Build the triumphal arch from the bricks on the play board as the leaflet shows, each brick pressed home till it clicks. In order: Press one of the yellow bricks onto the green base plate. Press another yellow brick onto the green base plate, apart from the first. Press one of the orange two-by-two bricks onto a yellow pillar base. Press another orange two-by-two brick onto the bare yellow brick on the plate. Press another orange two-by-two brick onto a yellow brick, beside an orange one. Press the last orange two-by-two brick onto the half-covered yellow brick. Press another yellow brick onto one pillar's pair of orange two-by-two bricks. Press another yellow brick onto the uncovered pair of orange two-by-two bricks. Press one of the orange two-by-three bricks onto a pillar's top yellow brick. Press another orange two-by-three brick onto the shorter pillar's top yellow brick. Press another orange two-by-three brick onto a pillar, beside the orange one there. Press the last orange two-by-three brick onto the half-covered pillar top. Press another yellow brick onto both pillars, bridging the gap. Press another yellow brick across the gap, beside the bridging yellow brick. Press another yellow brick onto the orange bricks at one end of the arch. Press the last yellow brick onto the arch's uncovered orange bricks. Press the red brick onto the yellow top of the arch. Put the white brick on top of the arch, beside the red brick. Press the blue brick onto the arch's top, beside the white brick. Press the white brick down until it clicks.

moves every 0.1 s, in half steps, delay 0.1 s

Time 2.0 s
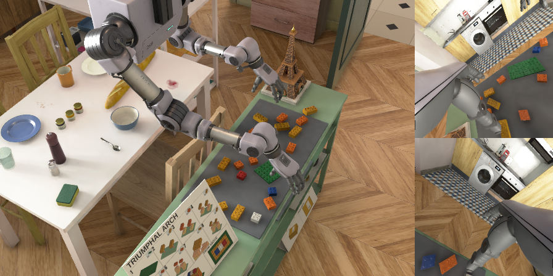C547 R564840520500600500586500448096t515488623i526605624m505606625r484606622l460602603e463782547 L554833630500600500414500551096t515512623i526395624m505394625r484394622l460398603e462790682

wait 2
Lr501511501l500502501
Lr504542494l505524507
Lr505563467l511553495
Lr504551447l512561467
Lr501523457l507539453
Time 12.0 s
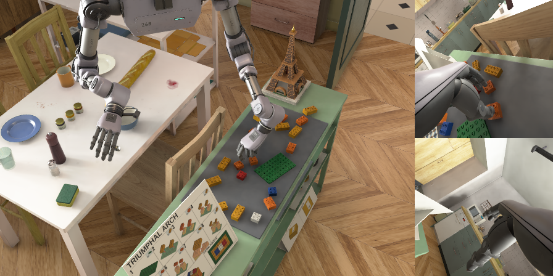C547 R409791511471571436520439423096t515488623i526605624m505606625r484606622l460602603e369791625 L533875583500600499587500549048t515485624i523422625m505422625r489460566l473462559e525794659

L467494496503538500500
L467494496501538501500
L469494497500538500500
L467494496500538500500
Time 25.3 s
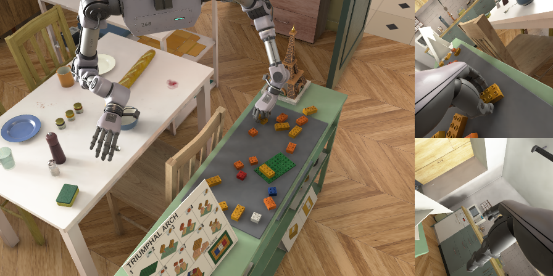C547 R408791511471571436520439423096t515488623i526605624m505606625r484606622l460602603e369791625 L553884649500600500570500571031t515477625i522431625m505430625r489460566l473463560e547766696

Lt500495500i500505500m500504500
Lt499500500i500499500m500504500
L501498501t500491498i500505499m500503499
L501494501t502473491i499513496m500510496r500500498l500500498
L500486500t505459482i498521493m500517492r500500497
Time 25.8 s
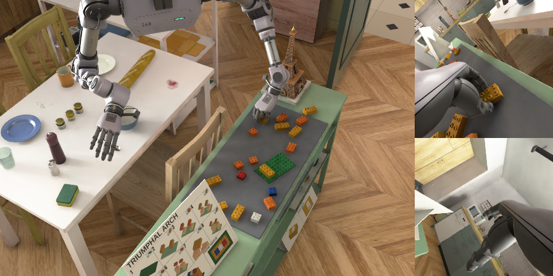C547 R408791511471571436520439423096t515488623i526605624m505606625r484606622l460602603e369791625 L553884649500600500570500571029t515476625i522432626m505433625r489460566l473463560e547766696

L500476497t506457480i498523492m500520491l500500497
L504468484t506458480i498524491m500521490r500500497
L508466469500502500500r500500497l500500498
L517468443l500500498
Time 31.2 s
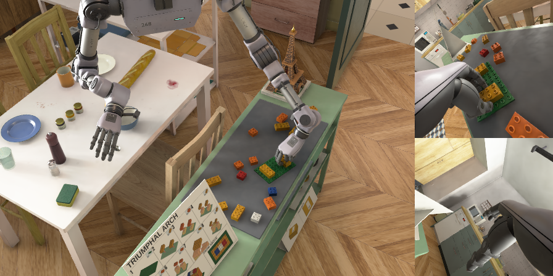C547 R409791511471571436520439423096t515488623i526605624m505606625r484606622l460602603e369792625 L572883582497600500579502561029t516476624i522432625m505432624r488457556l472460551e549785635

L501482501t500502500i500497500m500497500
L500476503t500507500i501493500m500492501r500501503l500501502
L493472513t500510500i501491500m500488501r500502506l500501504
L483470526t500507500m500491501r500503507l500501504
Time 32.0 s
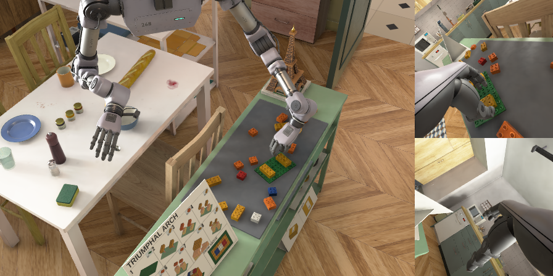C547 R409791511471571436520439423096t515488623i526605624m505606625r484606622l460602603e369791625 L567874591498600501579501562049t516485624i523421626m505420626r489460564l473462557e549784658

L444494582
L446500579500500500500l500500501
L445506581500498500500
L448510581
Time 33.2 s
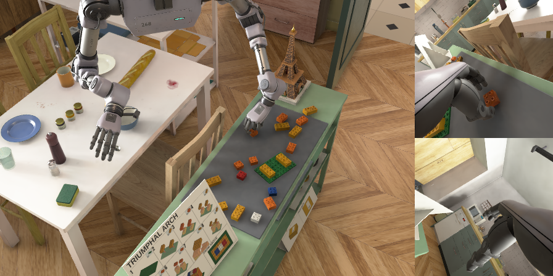C547 R408791511471571436520439423096t515488623i526605624m505606625r484606622l460602603e369791625 L543880627500600500578500563049t516485624i523421626m505422625r489460566l473462560e539775692

hold
hold
L500508497t499498500i500502500m500502500
L499516496500498500500t499495500i500505500m500505500
L497518497
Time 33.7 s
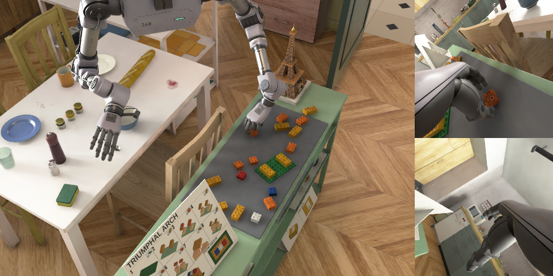C547 R409791511471571436520439423096t515488623i526605624m505606625r484606622l460602603e369791625 L543881627500600500578500563048t515485624i523422626m505422625r489460566l473462560e538775691

L499514499t500496500i499505500m500505500
L501512501t500496500i499506500m500505500
L500508500m500505500
L500504500t500497500i499506500m500505500
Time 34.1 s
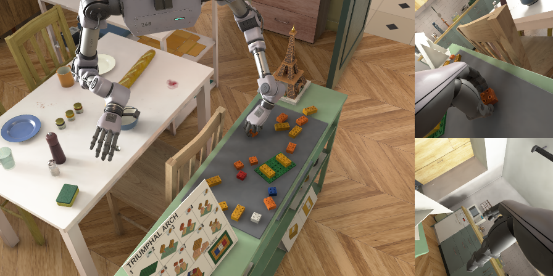C547 R409791511471571436520439423096t515488623i526605624m505606625r484606622l460602603e369791625 L543884626500600500577500563036t515480624i523428626m505428625r489460566l473462560e537778689

Lt500497500i499506500m500505500
Lt500497500i499506500m500505500
Lt501500500i500502499m500501500
L500498500t502483496i499508497m500506497r500500499l500500499
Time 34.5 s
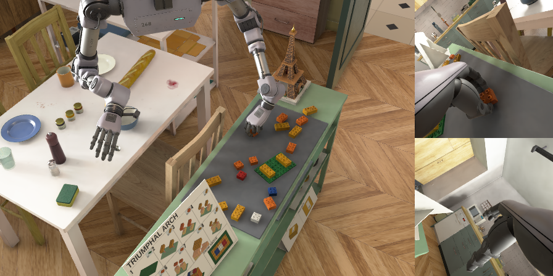C547 R408791511471571436520439423096t515488623i526605624m505606625r484606622l460602603e369791625 L543884626500600500577500563029t515478624i522434626m505434625r489460566l473462560e537778689

L500494500t503467488i499516494m500514493r500500497l500500497
L500484500t505456481i498522492m500519491
L503476497t505458482r500500497
L510468487i498523492m500520491r500500497l500500498
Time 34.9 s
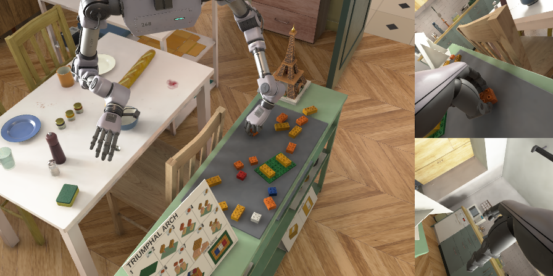C547 R408791511471571436520439423096t515488623i526605624m505606625r484606622l460602603e369791625 L542883626500600500577500563025t514475624i522435625m505435625r489460563l473462557e537777690

L520464472t506459481i498523491l500500498
L534466449r500500497l500500498
L546470431r500499497l500500498
L554480418
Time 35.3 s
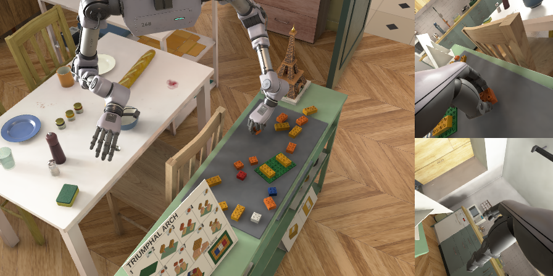C547 R408791511471571436520439423096t515488623i526605624m505606625r484606622l460602603e369791625 L547876621500600500577500563025t514475624i522435625m505435625r489460560l473462555e542775689

L558488414r500499498l500499498
L559494406500502500500
L559500406
L554506418r500499499l500499498
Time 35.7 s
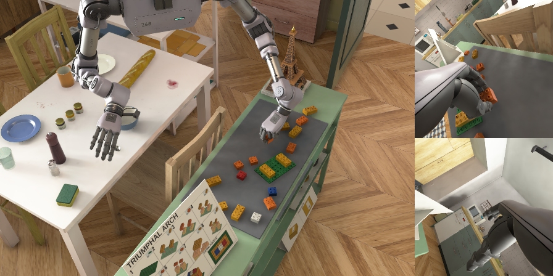C547 R409791511471571436520439423096t515488623i526605624m505606625r484606622l460602603e369791625 L559873602500600500578500563025t514475624i522435625m505435625r488459557l473461553e548780674

L546508431501500499500
L534508449
L521510465
L511510486
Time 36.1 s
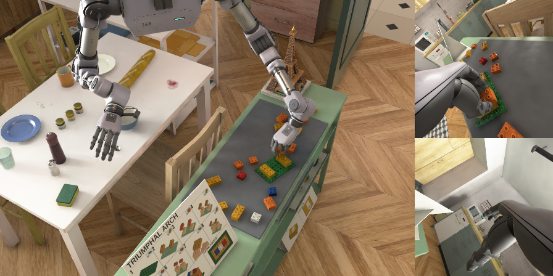C547 R409791511471571436520439423096t515488623i526605624m505606625r484606622l460602603e369791625 L568874587500600500578500563025t514475624i522435625m505435625r488458556l472461551e549785655

L504508496
L500504500
hold
hold
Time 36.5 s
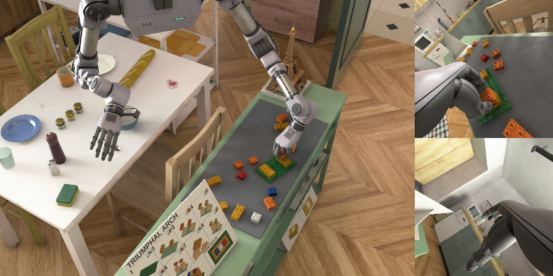C547 R408791511471571436520439423096t515488623i526605624m505606625r484606622l460602603e369791625 L570876585500600500578500563025t514475624i522435625m505435625r488458556l472461551e549785651

L499504501
L499508501
L497508500
L500504500
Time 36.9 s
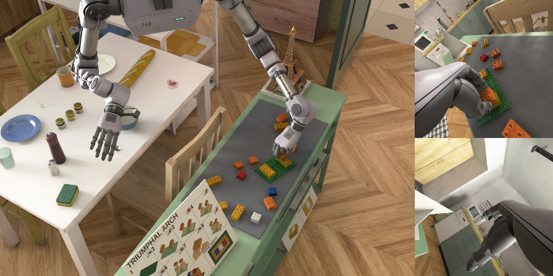C547 R408791511471571436520439423096t515488623i526605624m505606625r484606622l460602603e369791625 L570877585500600500578500563025t514475624i522435625m505435625r488458556l472461551e548785651

L501504499
hold
L501502501
L501500504
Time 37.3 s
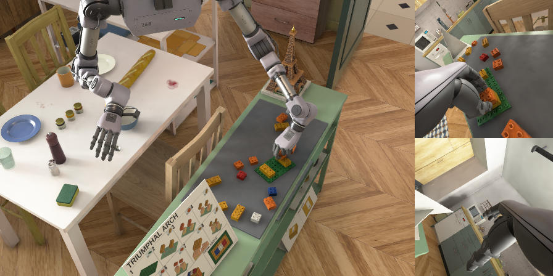C547 R409791511471571436520439423096t515488623i526605624m505606625r484606622l460602603e369791625 L570877585500600500578500563025t514475624i522435625m505435625r488458556l472461551e548786650

L499500504
L496502504
L496502499
L496502496
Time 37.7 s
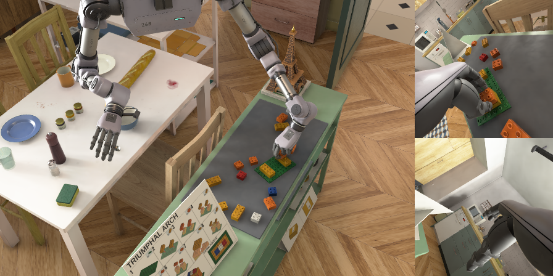C547 R409791511471571436520439423096t515488623i526605624m505606625r484606622l460602603e369791625 L570877586500600500578500563025t514475624i522435625m505435625r488458556l472461551e548786651

L499502496
L501502496
L500504500
L499508501
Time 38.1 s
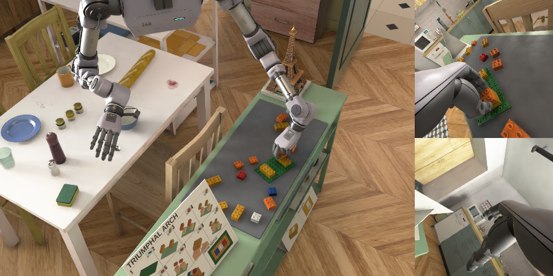C547 R409791511471571436520439423096t515488623i526605624m505606625r484606622l460602603e369791625 L570877585500600501578500563025t514475624i522435625m505435625r488458556l472461551e548786650

L499514504
L497520506
L497522506501500501500
L496524507
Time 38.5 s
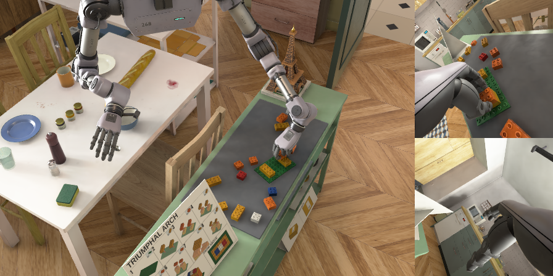C547 R409791511471571436520439423096t515488623i526605624m505606625r484606622l460602603e369791625 L570879585500600500578500563025t514475624i522435625m505435624r488458556l472461551e548786650

hold
hold
hold
L499512504t502477494i499511497m500510497
L499502501500500500500t500499500i500500501m500501500
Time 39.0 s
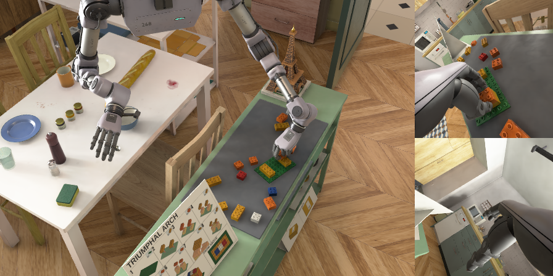C547 R409791511471571436520439423096t515488623i526605624m505606625r484606622l460602603e369791625 L569879585499600500578500562025t514475624i522436625m505435624r488458556l472461551e548786649

L500500500t500501500i500499500m500499500
L500500500
L500496500t500500499i500500499
L500490500i500499500m500499500
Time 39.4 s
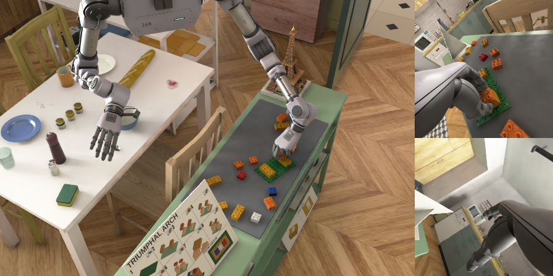C547 R408791511471571436520439423096t515488623i526605624m505606625r484606622l460602603e369792625 L569878585499600500578500562029t514478624i522434625m505434624r488458556l472461551e548786649

L501482501t500504500i500495500m500495500
L500478500t501506500i501490500m500490500r500501505l500501504
L486478497t501508501i501489500m500488501l500501505
L466480494500502500500t501505501i501493500m500493501r500501505l500500506
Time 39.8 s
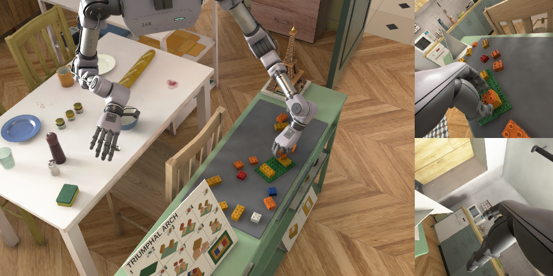C547 R409791511471571436520439423096t515488623i526605624m505606625r484606622l460602603e369791625 L570875585500600500578500562037t514481624i523429625m505429624r488458557l472461552e549785652

L442486490500504500500t500501501r500501505l500501505
L424492486500506500500t500499500r500501504
L407498483500506500500r500501503
L398502483500506500500r500500502l500500501
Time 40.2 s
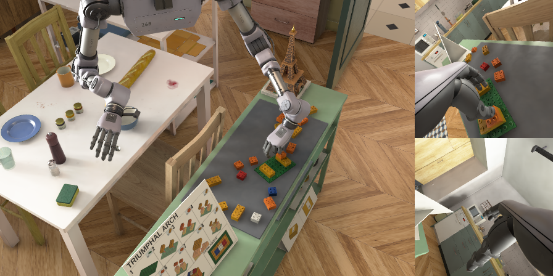C547 R409791511471571436520439423096t515488623i526605624m505606625r484606622l460602603e369791625 L556872583500600500580500560048t515485624i523422625m505422625r489460565l473462559e540789658

L395506483500508500500
L398512480500508500500
L408518482500506500500
L421520486500506500500
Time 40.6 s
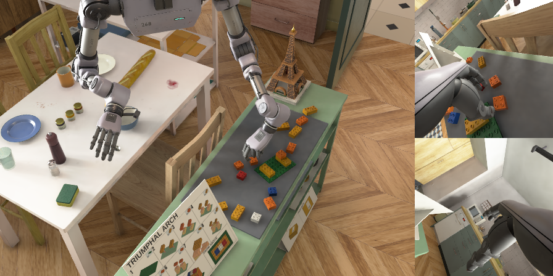C547 R408791511471571436520439423096t515488623i526605624m505606625r484606622l460602603e369791625 L537873580500600500583500556048t515485624i523422625m505422625r489460566l473462559e527793657

L441526492
L462528493500504500500
L483522497
L496512499
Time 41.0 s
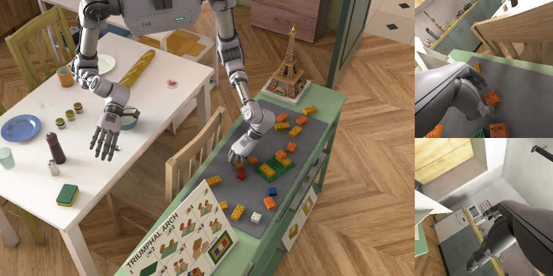C547 R408791511471571436520439423096t515488623i526605624m505606625r484606622l460602603e369791625 L524878578500600500585500553048t515485624i523422625m505422625r489460566l473462559e515796654

L500506500
hold
hold
hold
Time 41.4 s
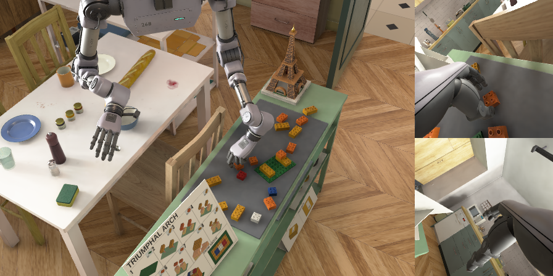C547 R408791511471571436520439423096t515488623i526605624m505606625r484606622l460602603e369791625 L523880577500600500585500553048t515485624i523422625m505422625r489460566l473462559e515796652

L503504500t500498500i500502500m500502500
L507510499t500495500i500505500m500505500
L506514497m500505500
L503516497t500496500i500505500m500505500
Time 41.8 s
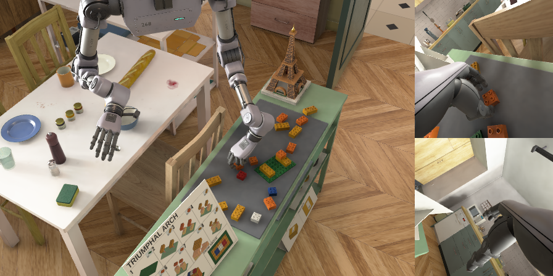C547 R409791511471571436520439423096t515488623i526605624m505606625r484606622l460602603e369791625 L524882577500600500585500553040t515481624i523426625m505426625r489460566l473462559e516796651

L500514500t500496500i500505500m500505500
L500512500i500505500m500505500
L500508500t500496500i500505500m500505500
L500504500t500496500i500505500m500505500
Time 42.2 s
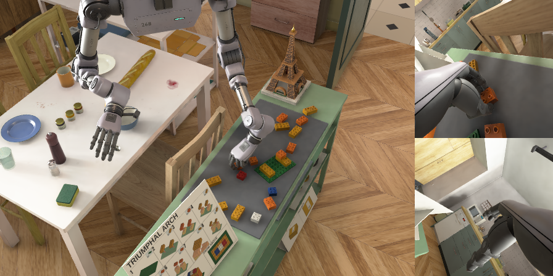C547 R408791511471571436520439423096t515488623i526605624m505606625r484606622l460602603e369791625 L524884577500600500585500553031t515477624i522432625m505432625r489460566l473462559e516796650

Lt500496500i500505500m500505500
Lt500493498i500503499m500504498
L501498501t502476493i499511496m500511495r500500497l500500498
L503494500t504461484i499519493m500518491
L510476496t505458481i498521492m500520491r500500497l500500497
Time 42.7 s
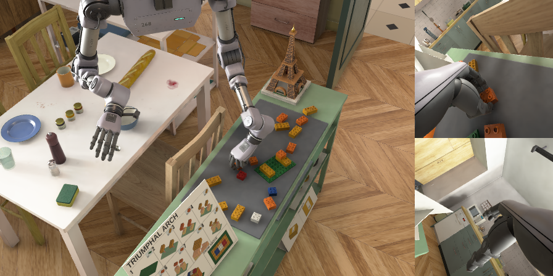C547 R408791511471571436520439423096t515488623i526605624m505606625r484606622l460602603e369791625 L524884577500600500585500553027t515476624i522434625m505434625r489460566l473462559e516796650

L521460490500498500500t505458481i498522492m500521491r500500497
L540454486500496500500m500521490r500500497l500500498
L554458480499494501500r500500497l500500498
L565468474499492501500r500500497l500500498
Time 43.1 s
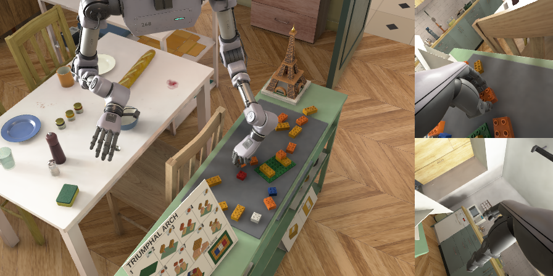C547 R408791511471571436520439423096t515488623i526605624m505606625r484606622l460602603e369791625 L528877575500600500584500554025t515474624i522434625m505434625r489460561l473462556e519796652

L571478472500492500500
L571490472500492500500r500499497l500499498
L569498473500492500500
L565506474500494500500
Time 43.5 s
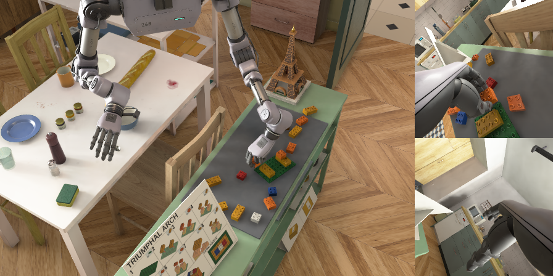C547 R408791511471571436520439423096t515488623i526605624m505606625r484606622l460602603e369791625 L544872569500600500580500559025t514474624i522434625m505434625r488459557l473462553e533793645

L557510477500494500500t506459481r500499499l500499498
L541512484
L525512491500498500500
L513510496
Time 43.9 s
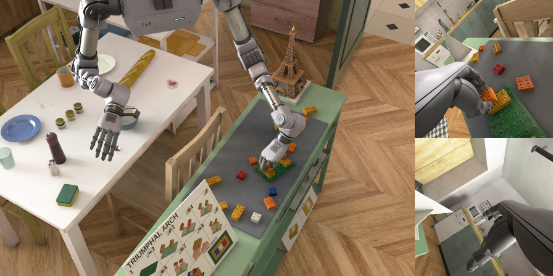C547 R409791511471571436520439423096t515488623i526605624m505606625r484606622l460602603e369791625 L555874565499600500578500562025t514474624i522434625m505434625r488458556l472461551e537791639

L503508497
hold
hold
hold
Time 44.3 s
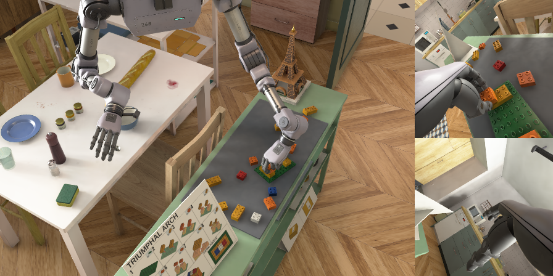C547 R408791511471571436520439423096t515488623i526605624m505606625r484606622l460602603e369791625 L556876564499600500578500562025t514474624i522434625m505434625r488458556l472460551e538790636

hold
L500504500501500499500
L500506500
L499506499
L500506500
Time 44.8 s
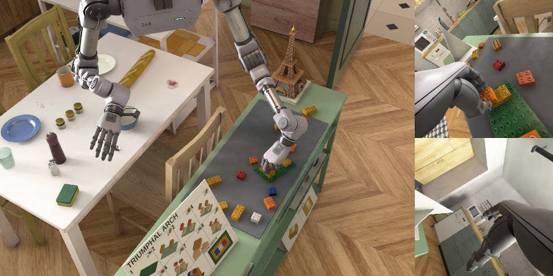C547 R408791511471571436520439423096t515488623i526605624m505606625r484606622l460602603e369791625 L556876564500600501578500562025t514474624i522434625m505434625r488458556l472460551e538790636

L501504499
hold
L503500503t507459481r500499500l500499500
hold
